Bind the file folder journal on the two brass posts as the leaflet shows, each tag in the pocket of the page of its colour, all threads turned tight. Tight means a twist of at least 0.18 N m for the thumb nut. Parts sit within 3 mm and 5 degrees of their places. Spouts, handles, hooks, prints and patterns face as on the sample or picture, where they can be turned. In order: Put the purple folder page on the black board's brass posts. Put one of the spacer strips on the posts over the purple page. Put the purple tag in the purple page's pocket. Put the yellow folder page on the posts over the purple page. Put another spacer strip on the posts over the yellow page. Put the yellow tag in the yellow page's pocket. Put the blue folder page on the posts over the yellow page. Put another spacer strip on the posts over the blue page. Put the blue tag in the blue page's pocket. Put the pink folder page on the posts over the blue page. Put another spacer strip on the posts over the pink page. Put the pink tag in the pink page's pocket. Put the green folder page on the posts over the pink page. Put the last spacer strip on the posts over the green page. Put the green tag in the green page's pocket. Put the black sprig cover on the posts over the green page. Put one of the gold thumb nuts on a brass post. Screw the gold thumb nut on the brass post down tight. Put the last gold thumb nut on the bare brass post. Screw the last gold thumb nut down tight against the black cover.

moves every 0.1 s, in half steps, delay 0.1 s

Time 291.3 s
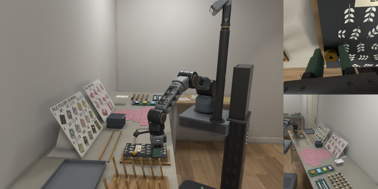C513 R519635502500600500473500596033e565550563

R500500500500388500500
R500500500500388500500
R500498500500390500500
R500498502500390498500
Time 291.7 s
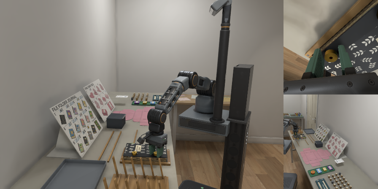C513 R519635501500600500411500546033e565550563

R500500502500388498500
R500500500500388500500
R500500500500390500500
R500500500500390500500
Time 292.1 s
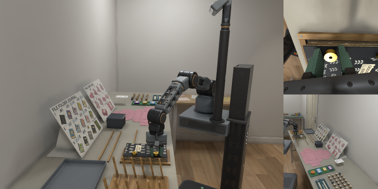C513 R519635502500600500406500466033e565550563

R500500500500390500500
R500500500500390498500
R500500500500390498500
R500500500500390500500
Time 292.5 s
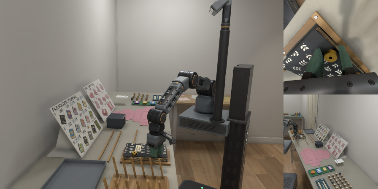C513 R519635502500600500460500409033e565550563

R500498500498390500500
R500498500500402498500
R500500502500420500485
R500502502500452500500
